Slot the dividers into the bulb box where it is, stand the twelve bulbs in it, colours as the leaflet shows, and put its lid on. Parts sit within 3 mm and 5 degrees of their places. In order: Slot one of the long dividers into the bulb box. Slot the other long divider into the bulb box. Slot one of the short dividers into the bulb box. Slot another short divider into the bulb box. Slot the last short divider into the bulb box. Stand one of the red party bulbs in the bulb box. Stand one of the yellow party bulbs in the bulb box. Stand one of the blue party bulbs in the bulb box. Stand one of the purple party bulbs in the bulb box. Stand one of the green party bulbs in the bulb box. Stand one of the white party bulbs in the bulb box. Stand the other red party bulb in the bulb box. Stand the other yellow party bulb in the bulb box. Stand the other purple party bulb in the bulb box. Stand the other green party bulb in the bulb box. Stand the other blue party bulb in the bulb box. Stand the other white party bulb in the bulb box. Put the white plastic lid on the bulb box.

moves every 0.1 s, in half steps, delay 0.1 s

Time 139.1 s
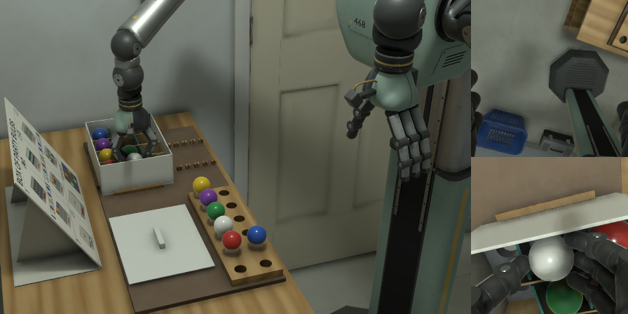C531 R439730638501600501401501483040t500473645i523522646m500530647r477523646e480617684 L564642496500600500445500584126t500576645i523426647m500426647r477426647e636562479

Rr500501500
Rt500499500i500502500m500501500r500502500
Rt500499500m500501500
Rt500498500i500502500m500501500r500502500
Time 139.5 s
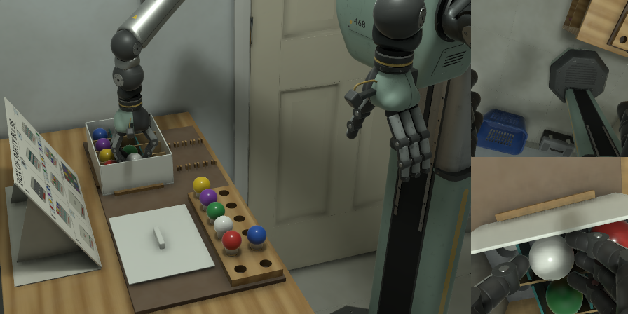C531 R439730638501600501401501483043t500471645i523524646m500532647r477524646e480617684 L564642496500600500445500584126t500576645i523426647m500426647r477426647e636562479

Ri500503500m500500499r500504500
R502496499i500504501m500499500
R502478499m500497500
R505458497t500498500i500503501m500499500r500502500
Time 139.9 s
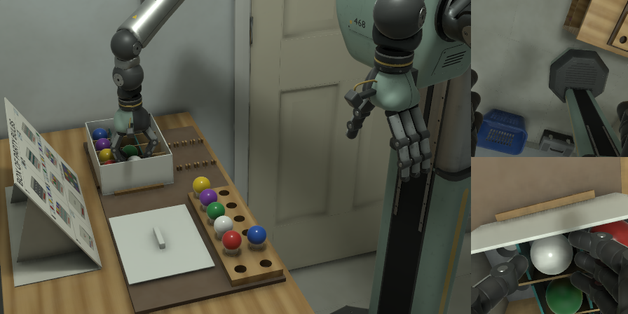C531 R439729638501600501401501483044t500470645i523528646m500531647r477528646e480616684 L564642496500600500445500584126t500576645i523426647m500426647r477426647e636562479

R519446478500494500500i500503500r500503500
R539448453500488500500
R555468434500482500500i500502500e491482479
R563490421499478498500
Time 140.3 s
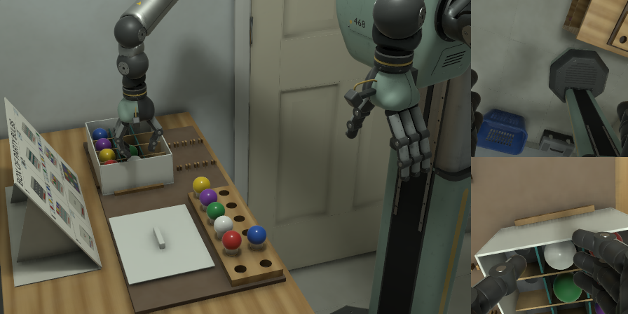C531 R446719629500600501403500475045t500468645i523530646m500531647r477531646e480612684 L565642496500600500445500584126t500576645i523426647m500426647r477426647e636562479

R566498414499476498500
R569500415500476500500
R566498417500478500500e482502438
R570500417500476500500
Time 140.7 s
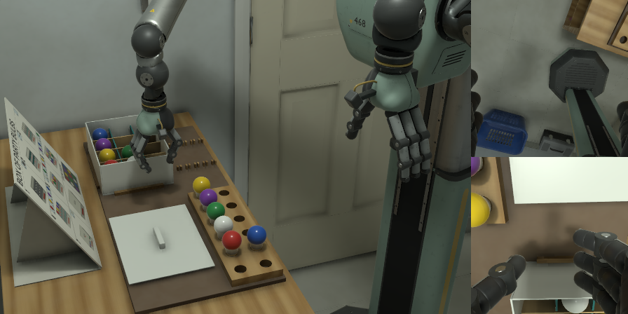C531 R459719613500600500408500460045t500468645i523531647m500531647r477531646e478612677 L564642496500600500445500584126t500576645i523426647m500426647r477426647e636562479

R568498418500476500500
R568498418499478498500
R567500416499478498500e492508417
R566500417500476500500e495504415
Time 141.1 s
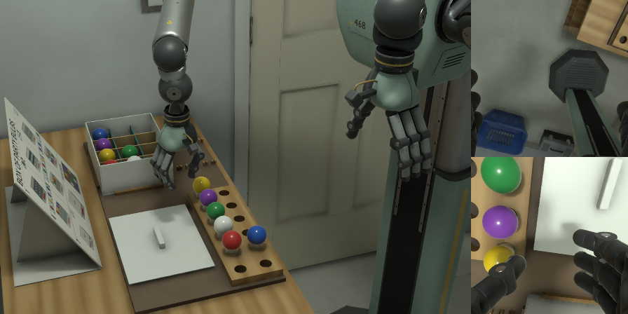C531 R473719595500600500417501445045t500468645i523531647m500531647r477531646e475614662 L565642496500600500445500584126t500576645i523426647m500426647r477426647e636563479

R567500416500476500500e500508412
R568500418500478500500e505508409
R567498416498476501500e511508407
R565500420498476501500e516510411
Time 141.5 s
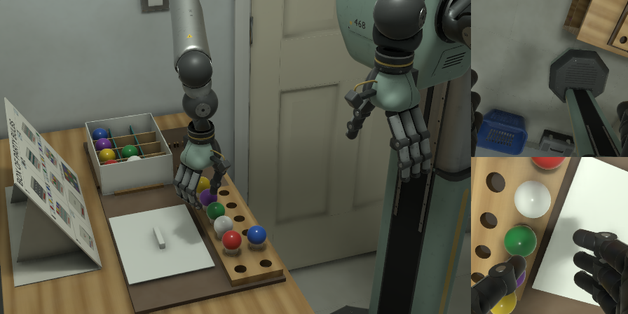C531 R490719574500600501430500429045t500468645i523531647m500531647r477531646e475615638 L565642495500600500445500584126t500576645i523426647m500426647r477426647e636562479

R564502423497478499500e521508410
R556508433499480498500
R540512451500486500500
R523516476498492501500
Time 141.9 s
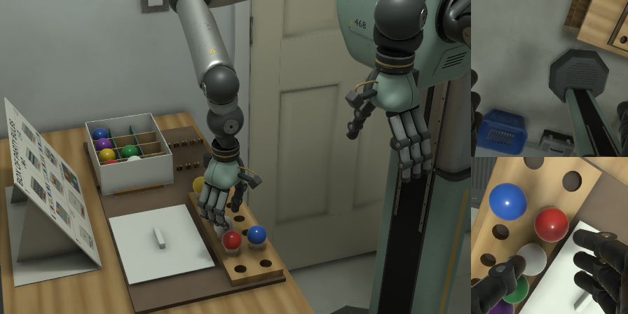C531 R501721560500600500440501420045t500468645i523531647m500531647r477531646e479617624 L565642495500600500445500584126t500576645i523426647m500426647r477426647e636563479

R511512491
hold
hold
hold
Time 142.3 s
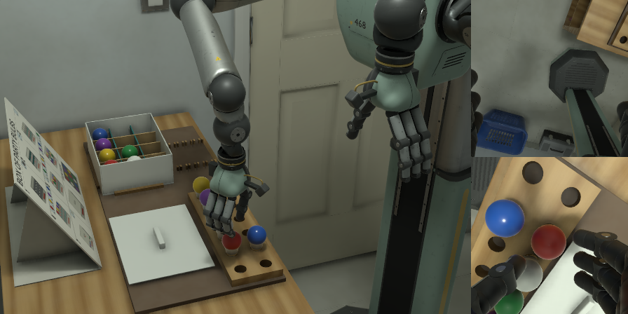C531 R503723558500600500442500418045t500468645i523531647m500531647r477531646e481619620 L565642496500600500445500584126t500576645i523426647m500426647r477426647e636562479

hold
hold
R500498504
R500498507
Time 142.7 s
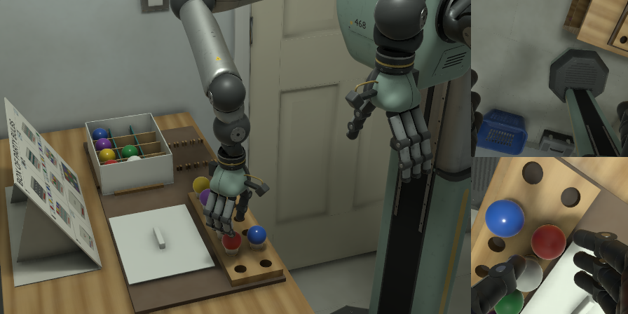C531 R503723557500600500442500418045t500468645i523531647m500531647r477531646e481619620 L565642495500600500445500584126t500576645i523426647m500426647r477426647e636563479

hold
hold
hold
hold
R501514502
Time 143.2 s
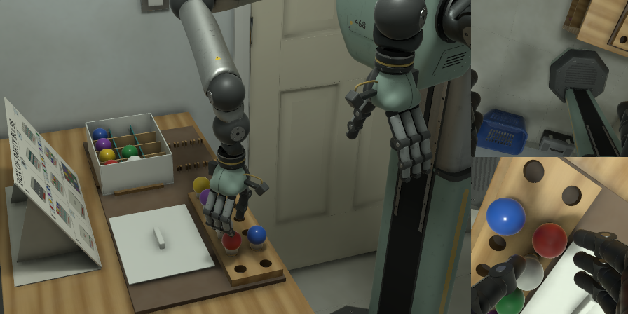C531 R503723558500600500442500418045t500468645i523531647m500531647r477531646e481619621 L565642495500600500445500584126t500576645i523426647m500426647r477426647e636563479

R499528503
R500538504
R502538503500498500500
R500530504
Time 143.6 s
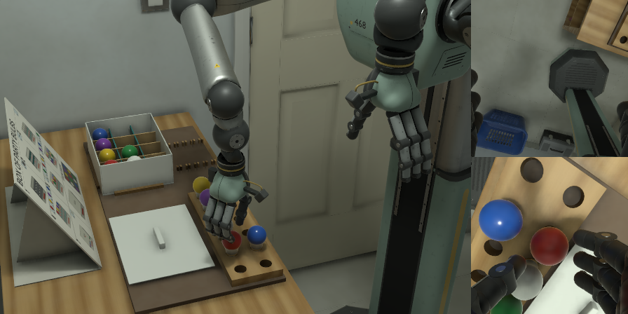C531 R503728558500600500442500418045t500468645i523531647m500531647r477531646e481622620 L565642495500600500445500584126t500576645i523426647m500426647r477426647e636563479

R500520504
R501510502
R501502502
hold
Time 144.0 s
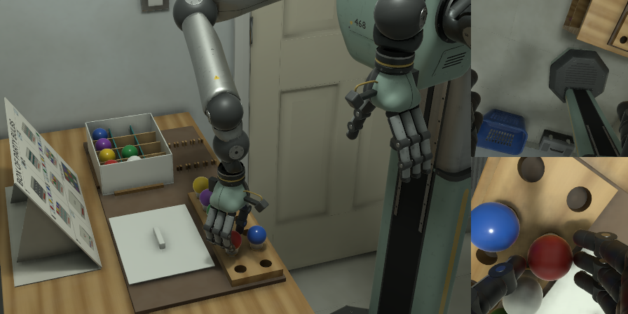C531 R503733558500600500443500418045t500468645i523531647m500531647r477531646e482625619 L565642495500600500445500584126t500576645i523426647m500426647r477426647e636563479

Rt500503500i500498500m500498500r500499500
Rt500506500i500495500m500495500r500495500
Rm500495500
Rt500501500i500495500m500499500r500495500
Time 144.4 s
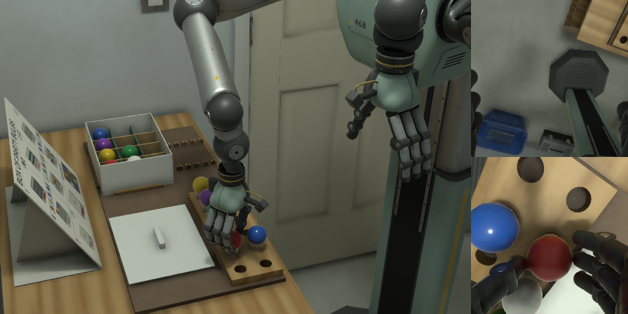C531 R503733558500600500443500418042t500470645i523529647m500530647r477530646e482625619 L565642495500600500445500584126t500576645i523426647m500426647r477426647e636563479

Rt500502499i500499500m500498499r500501500
Rt500505499i500499500m500496499r500499500
Rt500508498i500499500m500494499
hold
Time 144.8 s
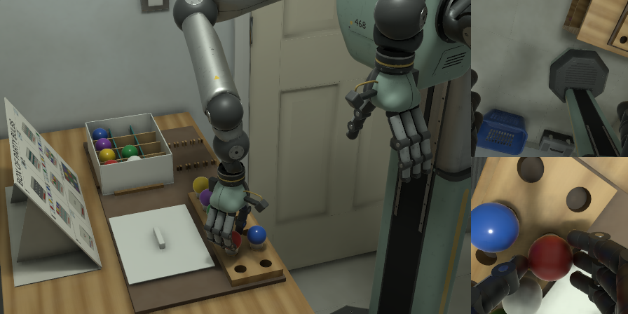C531 R503733558500600500443500418041t500471645i523525646m500530647r477527646e482625619 L565642495500600500445500584126t500576645i523426647m500426647r477426647e636563479

R501496502t500507498i500498499r500498499
R501484502m500492498
R501470502500502500500e496478500
R502448503500506500500r500499500e492466503
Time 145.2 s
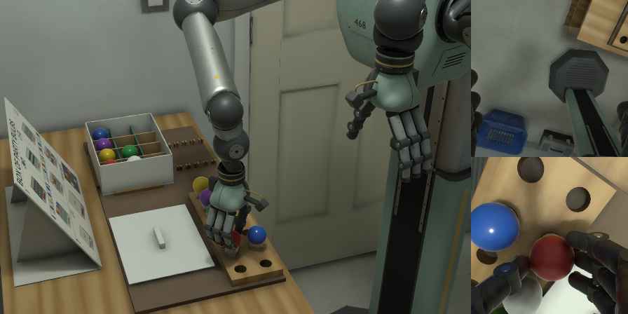C531 R503732558500600500443500418039t500473645i523523646m500531647r477525646e482625619 L565642495500600500445500584126t500576645i523426647m500426647r477426647e636563479

R500428504500510500500e489458509
R497412509500516500500e488456518
R490408518502518499500e486454526
R472428545502514499500e481458548
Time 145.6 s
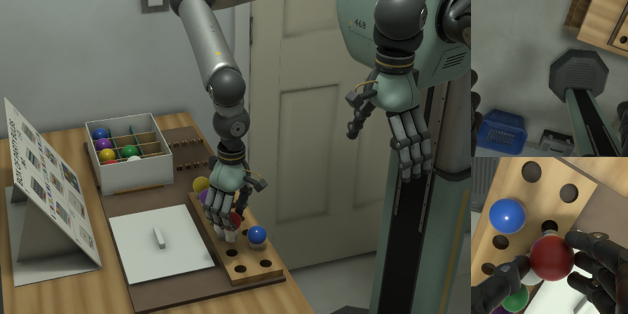C531 R503718558500600500437500423039t500473645i523523646m500531647r477524646e480616622 L565642495500600500445500584126t500576645i523426647m500426647r477426647e636562479

R454456573500512500500e477470575
R444478586499508498500e479480592
R443496592501506497500
R440500591500506500500
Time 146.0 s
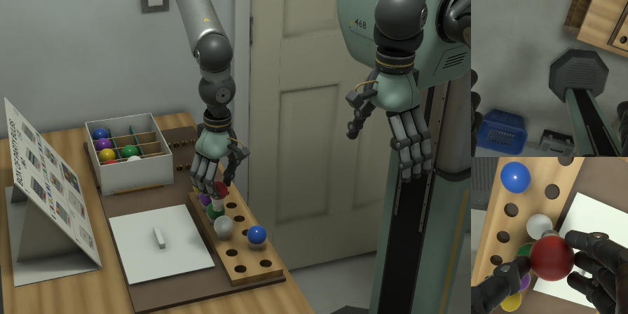C531 R494707571500600500430500429039t500473645i523523646m500531647r477524646e475609638 L565642495500600500445500584126t500576645i523426647m500426647r477426647e636562479

R444500586501504502500
R443500589501504502500
R443500589500506500500e506494587
R443498589500506500500e510488582
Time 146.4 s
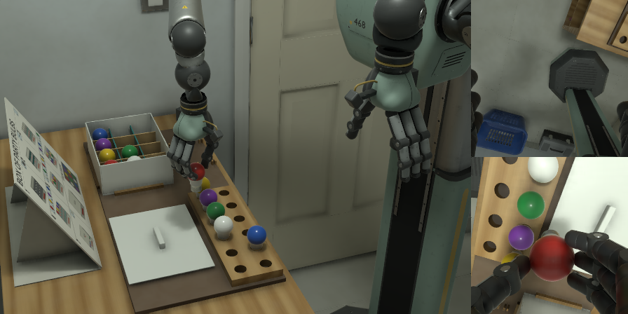C531 R480707591500600500427500432039t500473645i523523646m500531647r477524646e474608659 L565642496500600500445500584126t500576645i523426647m500426647r477426647e636563479

R442498587500506500500
R442500590501506502500
R442500590501506502500
R442498590
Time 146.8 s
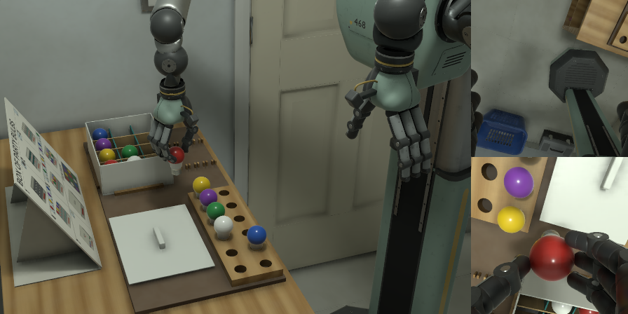C531 R466707612500600500424500435039t500473645i523523646m500531647r477524646e479607681 L564642496500600500445500584126t500576645i523426647m500426647r477426647e636563479

R443498589500504500500e522498557
R443500589501506502500e521496548
R445500588501506502500e520498542
R443498589501506502500e518498539
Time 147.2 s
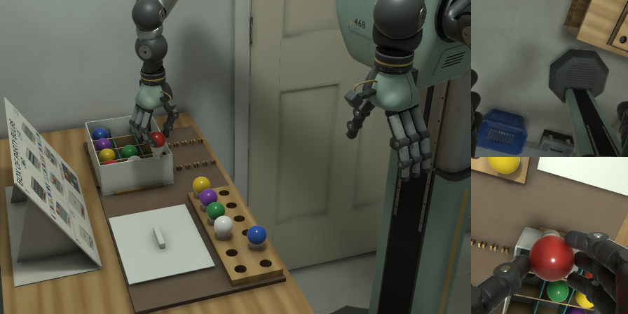C531 R454708629500600500422500438039t500473645i523523646m500531647r477524646e483607691 L564642496500600500445500584126t500576645i523426647m500426647r477426647e636563479

R443498589500506500500
R444498586500506500500
R442500587501506502500
R444506586501506502500
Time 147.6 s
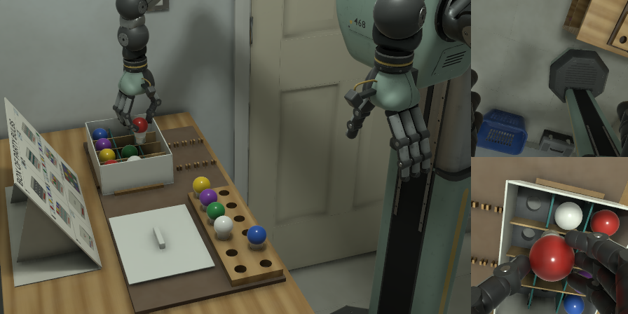C531 R440708651501600500418500442039t500473645i523523646m500531647r477524646e488607699 L564642496500600500445500584126t500576645i523426647m500426647r477426647e636562479

R449516583501510502500
R464542559501516502500
R479564537501520502500e483520478
R491560515501516502500
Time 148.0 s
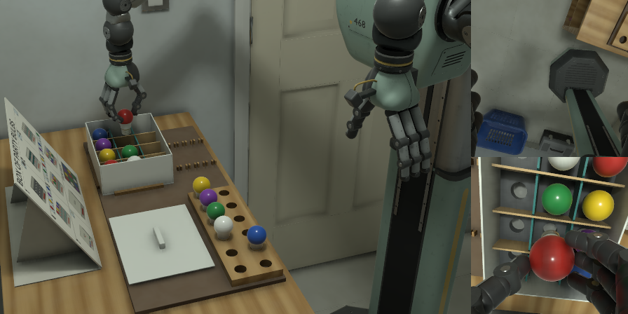C531 R430713665500600500414500448039t500473645i523523646m500531647r477524646e488609699 L564642496500600500445500584126t500576645i523426647m500426647r477426647e636562479

R499538503501510502500
R504518500501506502500
R504504500
hold
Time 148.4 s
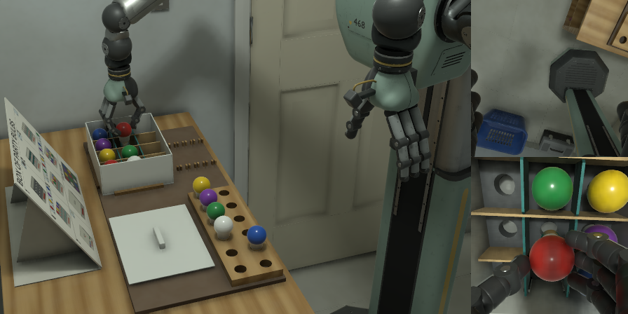C531 R429723667500600500410501456039t500473645i523523646m500531647r477524646e486613696 L564642496500600500445500584126t500576645i523426647m500426647r477426647e636563479

hold
hold
hold
R502496496
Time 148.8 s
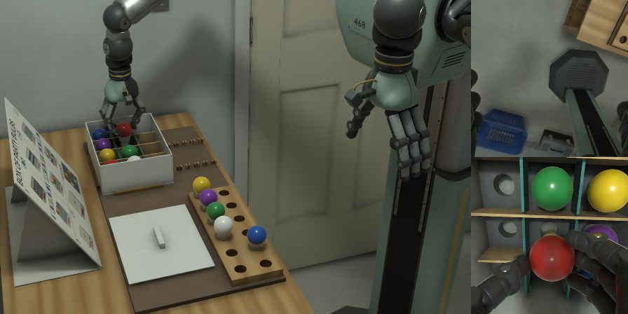C531 R429723667500600500410500457039t500473645i523523646m500531647r477524646e486613696 L564642496500600500445500584126t500576645i523426647m500426647r477426647e636563479

R504496495
hold
hold
hold
R504512502499500498500
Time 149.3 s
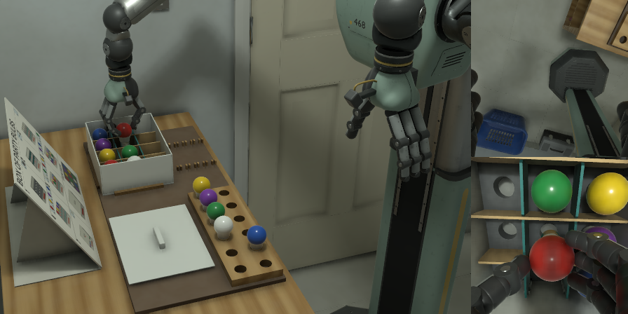C531 R429723666500600500410500457039t500473645i523523646m500531647r477524646e486613696 L564642496500600500445500584126t500576645i523426647m500426647r477426647e636563479

R505524504
R505526504
R504522502
R503518501
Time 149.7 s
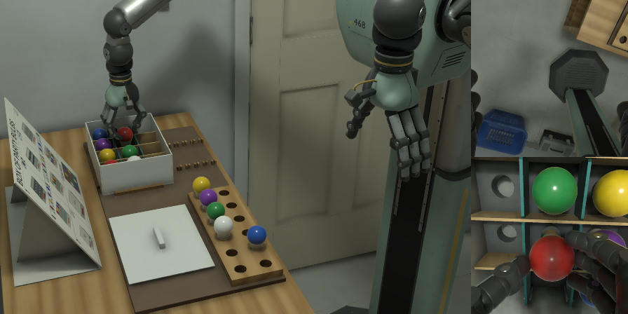C531 R429727667501600500410501457039t500473645i523523646m500531647r477524646e485615695 L564642496500600500445500584126t500576645i523426647m500426647r477426647e636563479

R502512499
R502504499
hold
hold
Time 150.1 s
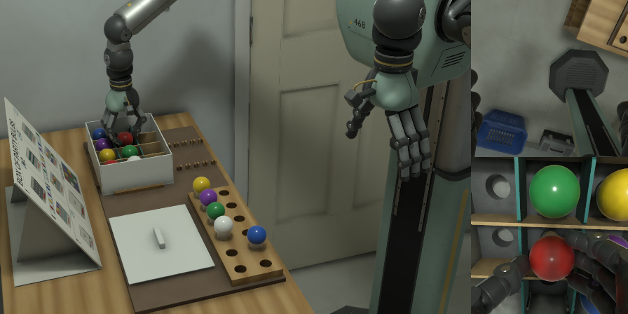C531 R429730667501600500410501457039t500473645i523523646m500531647r477524646e485616694 L564642496500600500445500584126t500576645i523426647m500426647r477426647e636563479

hold
hold
R503498501
R504498502
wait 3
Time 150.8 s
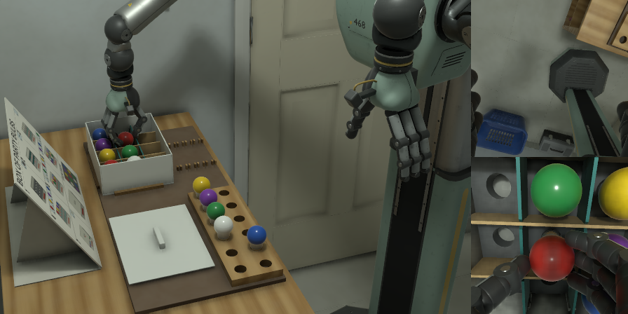C531 R429731667501600500410501457040t500473645i523523646m500531647r477524646e485616694 L564642496500600500445500584126t500576645i523426647m500426647r477426647e636563479

Rt500503499m500495499
Rt500501500m500499500
Rt500499500i500501500m500501500r500501500
Rt500499500
Rt500499500i500502500m500501500r500502500
Rt500499500r500502500
R502486499t500498500i500503500r500502500
R503468498i500503501m500499500r500502501
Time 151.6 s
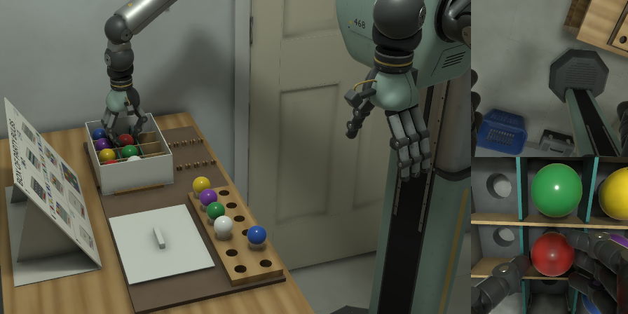C531 R429731667501600500410501457043t500472645i523525646m500532647r477525646e485616694 L564642496500600500445500584126t500576645i523426647m500426647r477426647e636563479

R512452490t500496500i500505501m500501500r500504501
R531446471m500500499r500504501
R550456451500498500500i500503500m500499499
R566478436i500502500r500502500e503488508
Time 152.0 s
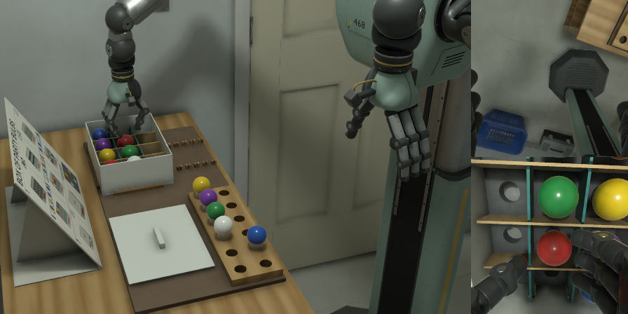C531 R432722664500600500410500457046t500469645i523529647m500533647r477529647e487612698 L564642496500600500445500584126t500576645i523426647m500426647r477426647e636563479

R574494426499496498500m500499500e495492496
R575498425
R575500428500496500500
R577500427
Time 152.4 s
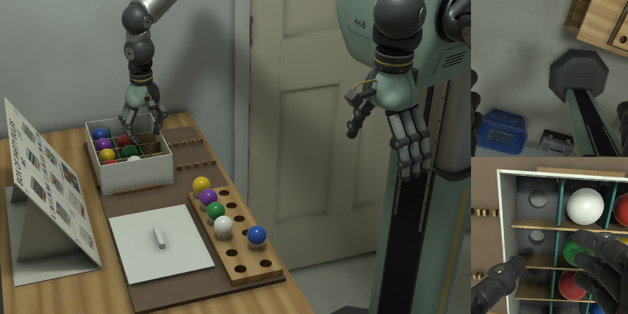C531 R449719648500600500411500454046t500468645i523531647m500531646r477531647e488611699 L564642496500600500445500584126t500576645i523426647m500426647r477426647e636562479

R578500426499496498500
R577498427
R575500428500498500500e476504456
R577500427500496500500e474502448
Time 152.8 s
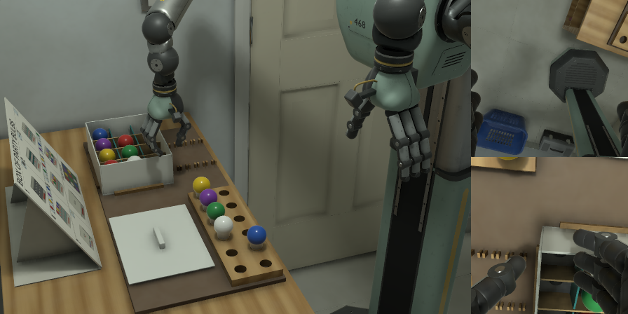C531 R463719634500600500412500452045t500468645i523531647m500531646r477531647e485612695 L564642496500600500445500584126t500576645i523426647m500426647r477426647e636562479

R575502428e474508445
R569506437500498500500e477514446
R555510448500498500500e480512446
R536516467499498498500
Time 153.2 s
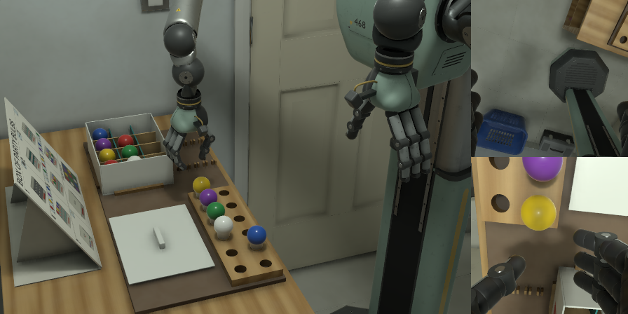C531 R479720619500600500413500450045t500468645i523531647m500531646r477531647e480614684 L564642496500600500445500584126t500576645i523426647m500426647r477426647e636563479

R519514485499498498500
hold
R503500501
R501500502
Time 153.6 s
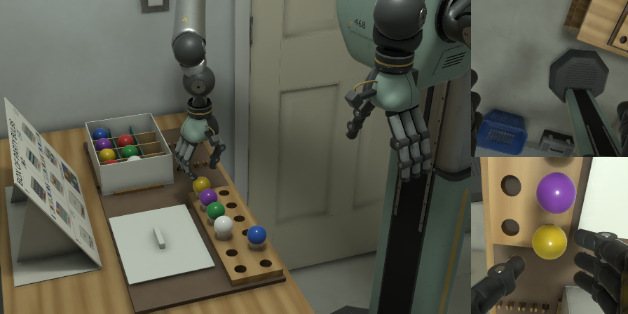C531 R484723614500600500414500449045t500468645i523531647m500531646r477531647e478616679 L564642496500600500445500584126t500576645i523426647m500426647r477426647e636563479

hold
R501506502
R502520503
R502532503
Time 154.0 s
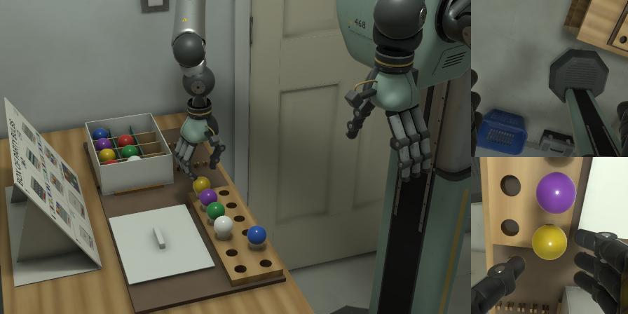C531 R484724614500600500414500449045t500468645i523531647m500531646r477531647e478616679 L565642496500600500445500584126t500576645i523426647m500426647r477426647e636563479

R500536504
R500534504
R501526502
R503516501
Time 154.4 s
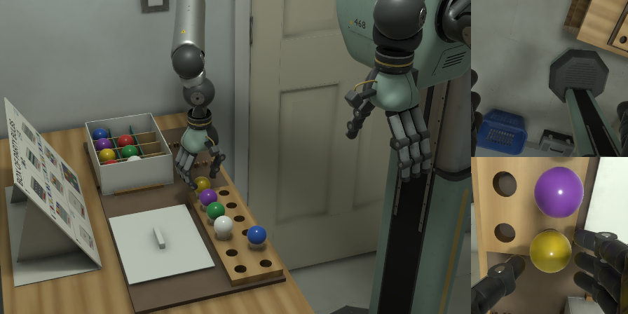C531 R484731615501600500414501449045t500468645i523531647m500531646r477531647e479620677 L564642496500600500445500584126t500576645i523426647m500426647r477426647e636563479

hold
R501500502
Rt500502500i500498500m500499500r500498500
Rt500505500i500495500m500495500r500495500
hold
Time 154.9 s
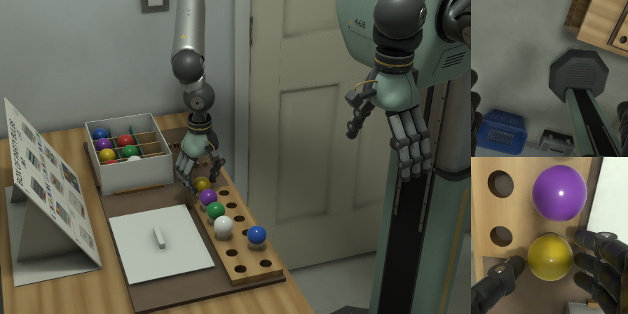C531 R484733614501600500414500449044t500468645i523530647m500531646r477530647e479621677 L565642496500600500445500584126t500576645i523426647m500426647r477426647e636563479

Rt500505500i500495500m500495500r500495500
Rt500502500i500500499m500499500r500500499
Rt500505498i500499499m500497499r500499499
Rm500496499
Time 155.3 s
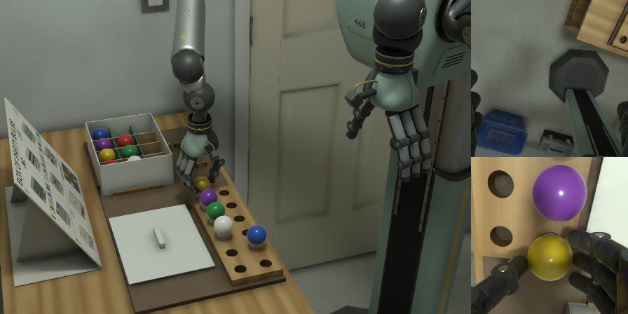C531 R484733614501600500414500449040t500471645i523525646m500529647r477525646e479621677 L565642496500600500445500584126t500576645i523426647m500426647r477426647e636563479

Rt500506498i500498500m500494499r500498500
R503496501t500505499
R503484501
R500468500r500499500
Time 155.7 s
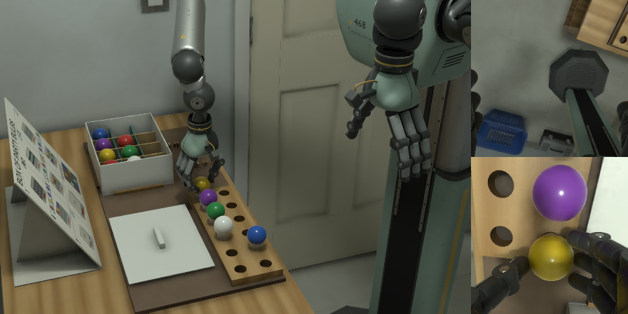C531 R484733614501600500414500449040t500473644i523524646m500530647r477524646e479621677 L564642496500600500445500584126t500576645i523426647m500426647r477426647e636563479

R500446500500504500500i500499500m500493498e498470504
R503426501500506500500r500499500
R495410508500506500500
R486406519500504500500
